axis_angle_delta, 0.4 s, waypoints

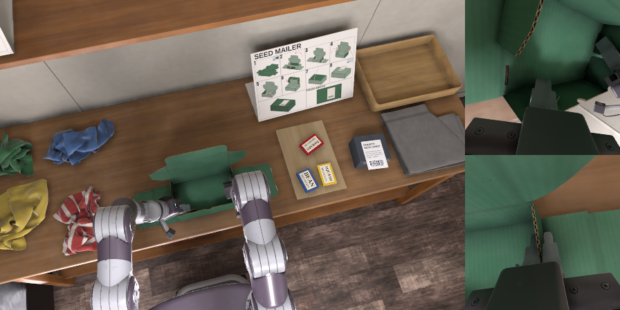R 522 -198 25, 61 2 -79, 3 -100 0, 7. L 446 -3 49, 10 -60 -79, 1 -79 61, 0. Base. Camera 95 -93 1390, 36 -9 -93, -24 -97 0

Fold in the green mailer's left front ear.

right position: -0.2 0.0 -0.6; rotation: 0.06 -0.99 0.14 0.5; gripper: 0.0
left position: 0.7 0.4 3.8; rotation: -0.70 -0.72 -0.02 0.3
base: 0.0 0.0 0.0
